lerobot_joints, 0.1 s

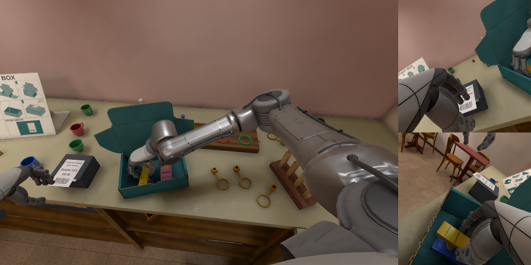R joints 63 37 -88 104 55 -36 20, 566 31 35, -4 0 -100, 34 94 -1, 29, tips 15 29 134, 25 74 136, 7 74 136, -12 73 131. L joints 23 84 -53 135 20 -41 72, 530 305 169, 15 -13 -98, -95 25 -18, 36, tips 14 -25 134, 25 -76 135, 6 -77 135, -12 -77 131. Torso joints 774. Base. Head -22 46. Camera 130 -28 674, 64 -26 -72, -37 -93 0
{"right_j1.pos": 63.2, "right_j2.pos": 36.9, "right_j3.pos": -88.0, "right_j4.pos": 103.8, "right_j5.pos": 55.3, "right_j6.pos": -36.4, "right_j7.pos": 20.5, "right_grip.pos": 28, "right_thumb_x.pos": 15.1, "right_thumb_y.pos": 29.2, "right_thumb_z.pos": 133.8, "right_index_x.pos": 25.0, "right_index_y.pos": 74.4, "right_index_z.pos": 135.7, "right_middle_x.pos": 6.8, "right_middle_y.pos": 74.0, "right_middle_z.pos": 135.7, "right_ring_x.pos": -11.6, "right_ring_y.pos": 73.4, "right_ring_z.pos": 131.4, "left_j1.pos": 23.4, "left_j2.pos": 84.1, "left_j3.pos": -52.7, "left_j4.pos": 134.7, "left_j5.pos": 20.0, "left_j6.pos": -41.0, "left_j7.pos": 71.7, "left_grip.pos": 34, "left_thumb_x.pos": 14.3, "left_thumb_y.pos": -24.8, "left_thumb_z.pos": 134.3, "left_index_x.pos": 24.9, "left_index_y.pos": -76.2, "left_index_z.pos": 135.1, "left_middle_x.pos": 6.1, "left_middle_y.pos": -76.8, "left_middle_z.pos": 134.9, "left_ring_x.pos": -11.6, "left_ring_y.pos": -77.3, "left_ring_z.pos": 131.5, "t1.pos": 774.3, "forward.pos": 0.0, "left.pos": 0.0, "turn_left.pos": 0.0, "pan.pos": -22.0, "tilt.pos": 45.9}

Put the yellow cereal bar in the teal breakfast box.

{"right_j1.pos": 63.2, "right_j2.pos": 37.0, "right_j3.pos": -87.9, "right_j4.pos": 103.9, "right_j5.pos": 55.1, "right_j6.pos": -36.4, "right_j7.pos": 20.6, "right_grip.pos": 28, "right_thumb_x.pos": 15.3, "right_thumb_y.pos": 29.4, "right_thumb_z.pos": 133.3, "right_index_x.pos": 24.8, "right_index_y.pos": 75.2, "right_index_z.pos": 135.5, "right_middle_x.pos": 6.7, "right_middle_y.pos": 74.9, "right_middle_z.pos": 135.6, "right_ring_x.pos": -11.6, "right_ring_y.pos": 74.4, "right_ring_z.pos": 131.3, "left_j1.pos": 23.4, "left_j2.pos": 84.1, "left_j3.pos": -52.7, "left_j4.pos": 134.7, "left_j5.pos": 20.0, "left_j6.pos": -41.0, "left_j7.pos": 71.7, "left_grip.pos": 34, "left_thumb_x.pos": 14.0, "left_thumb_y.pos": -24.2, "left_thumb_z.pos": 133.5, "left_index_x.pos": 24.9, "left_index_y.pos": -76.3, "left_index_z.pos": 135.1, "left_middle_x.pos": 6.1, "left_middle_y.pos": -77.4, "left_middle_z.pos": 134.7, "left_ring_x.pos": -11.5, "left_ring_y.pos": -77.3, "left_ring_z.pos": 131.4, "t1.pos": 774.3, "forward.pos": 0.0, "left.pos": -0.2, "turn_left.pos": 0.0, "pan.pos": -22.0, "tilt.pos": 45.9}
